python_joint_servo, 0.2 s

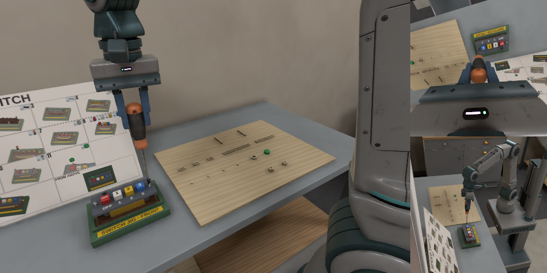R joints -31 5 -2 98 0 75 -143, 436 213 1086, 1 1 -100, 14 99 1, 31. Torso joints 431. Camera 14 280 1270, 77 -41 -49, -49 -87 -4
arm.servo_j([-0.547, 0.095, -0.030, 1.715, 0.006, 1.313, -2.488])
arm.gripper.move(0.031)
torso.move(0.431)

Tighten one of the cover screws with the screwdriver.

arm.servo_j([-0.572, 0.107, -0.046, 1.702, -0.005, 1.324, -2.032])
arm.gripper.move(0.022)
